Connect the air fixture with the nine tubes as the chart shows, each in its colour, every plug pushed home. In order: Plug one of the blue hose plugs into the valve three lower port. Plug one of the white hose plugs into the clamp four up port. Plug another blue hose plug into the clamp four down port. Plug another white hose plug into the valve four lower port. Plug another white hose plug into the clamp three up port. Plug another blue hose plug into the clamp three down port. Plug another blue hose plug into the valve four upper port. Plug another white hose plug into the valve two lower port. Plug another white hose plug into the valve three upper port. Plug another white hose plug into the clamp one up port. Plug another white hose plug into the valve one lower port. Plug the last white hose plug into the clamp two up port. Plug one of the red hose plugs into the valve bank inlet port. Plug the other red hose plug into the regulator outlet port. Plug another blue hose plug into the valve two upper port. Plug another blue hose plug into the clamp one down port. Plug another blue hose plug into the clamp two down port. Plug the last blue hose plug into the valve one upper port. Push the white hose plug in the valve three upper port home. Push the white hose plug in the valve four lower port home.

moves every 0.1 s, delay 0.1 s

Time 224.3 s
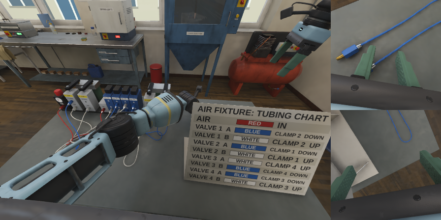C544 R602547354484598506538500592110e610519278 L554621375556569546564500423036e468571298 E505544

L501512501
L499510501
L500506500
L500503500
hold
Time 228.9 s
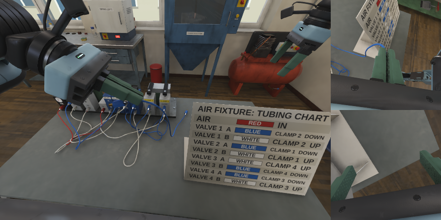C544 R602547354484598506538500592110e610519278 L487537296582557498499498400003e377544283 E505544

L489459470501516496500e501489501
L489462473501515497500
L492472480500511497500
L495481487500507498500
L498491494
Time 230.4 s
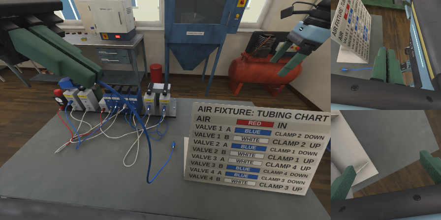C544 R602547354484598506538500592110e610519278 L479518281581555478473501404002e378538284 E505544

L458509488504505512500e482497480
L454513488504506513500e481498477
L454516489503507512500e482503477
L457521493503506510500e481507473
L460526497502505507500
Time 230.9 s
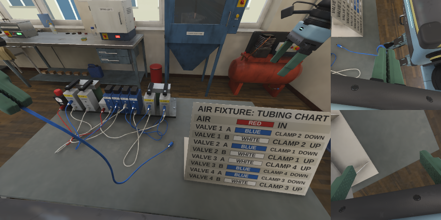C544 R602547354484598506538500592110e610519278 L456524275565571474463500407002e369538273 E505544

L463532500501505504500
L466537503500504502500
L468540505500503501500
L469542506500503500500
L470542506499503499500
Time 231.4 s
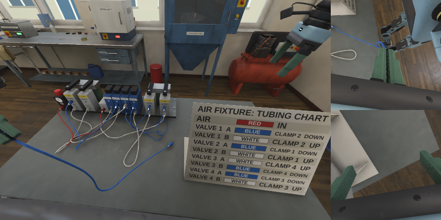C544 R602547354484598506538500592110e610519278 L437544276560574470456499410002e358544250 E505544

L470542507500503499500
L469542508500503499500e497490472
L469542508500503499500e499494481
L470542507500503499500e499497486
L470543506500503500500
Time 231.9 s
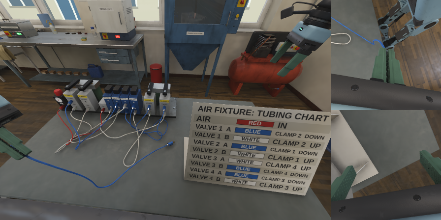C544 R602547354484598506538500592110e610519278 L420567280561571465451500413002e354538230 E505544

L470543507500503500500
L470542507499503499500
L470542507499503499500
L470543507499503499500
L470542507500503499500
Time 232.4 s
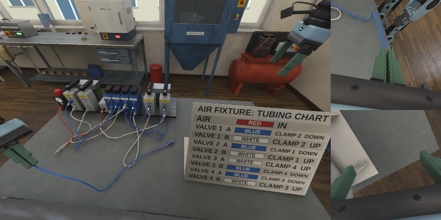C544 R602547354484598506538500592110e610519278 L404591283561569461446499416002e354539230 E505544

L471541507500503499500
L475537506500502500500
L480532507500502500500
L484527507
L487524507
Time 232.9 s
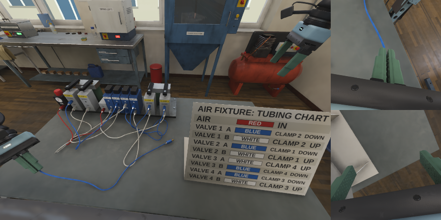C544 R602547354484598506538500592110e610519278 L391609286560568458443500418002e355546238 E505544

L489522507
L490520507
L490520507
L491518506
L493513504
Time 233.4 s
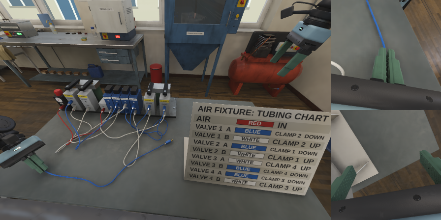C544 R602547354484598506538500592110e610519278 L384623290560568458442500418002e356552244 E505544

L496509503500500500524
hold
hold
L497504498
hold
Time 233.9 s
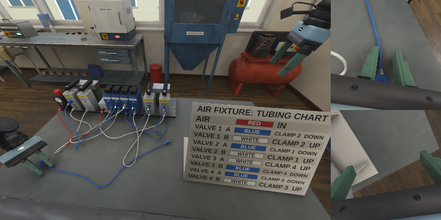C544 R602547354484598506538501592110e610519278 L382625292561567458443501418025e357555246 E505544

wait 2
L497504497
hold
Le500504497
hold
Le500506496
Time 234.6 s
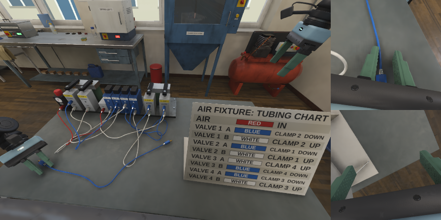C544 R602547354484598506538500592110e610519278 L382625293561567458443501418025e357556246 E505544

hold
Le500507496
hold
L497504496e500508496
Le501510494
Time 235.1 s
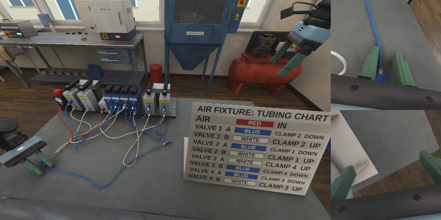C544 R602547354484598506538501592110e610519278 L382625292561567458443501418025e357559245 E505544

hold
Le501510496
L497504497499500501500e502514495
Le503514495
L498504497e503515495
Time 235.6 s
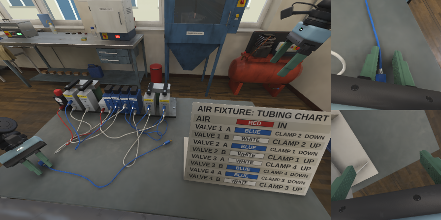C544 R602547354484598506538501592110e610519278 L382624292561567458443501418025e358565242 E505544

Le504517495
L498502497500500501506e504516495
L498491497e501507494
L499480498499499501500
L499473501500495502500
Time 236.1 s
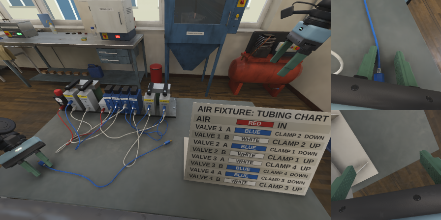C544 R602547354484598506538500592110e610519278 L382623292561568458443500418031e360572240 E505544

L501476502500490503500
L501484503500485504500e494486483
L500492503500482504500e498501479
L500496503500479505500
L499498505501473507500
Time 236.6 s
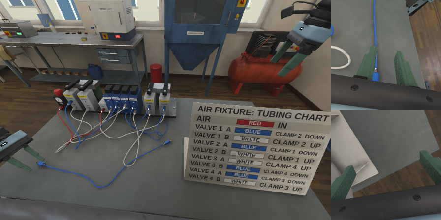C544 R602546354484598506538500592110e610519278 L382613293564572471462497408031e357565232 E505544

L498499506501468508500
L497500505500466508500
L497501505499466508500
L497501505499466507500
L496501505499465506500
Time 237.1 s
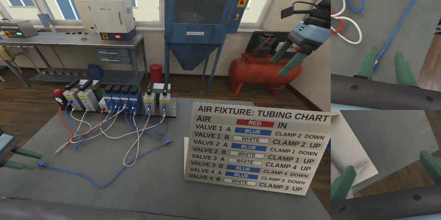C544 R602546354484598506538500592110e610519278 L381613296558581509520496402031e361577215 E505544

L496501505498465505500
L496500504498465504500
L495500503498465503500
L495500503498465502500
L495501503498465501500
